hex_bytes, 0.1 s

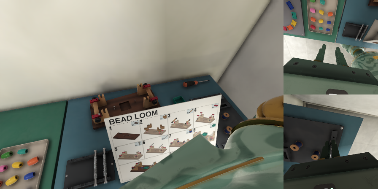R 522 560 227, 0 100 0, 58 0 -81, 8. L -422 299 25, 3 100 -6, 98 -2 18, 32. Base. Head -31 50. Camera 609, 0 77 64, 100 0 0

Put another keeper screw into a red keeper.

7C66B279680080360EFFF800800800800800800B68800800800800800
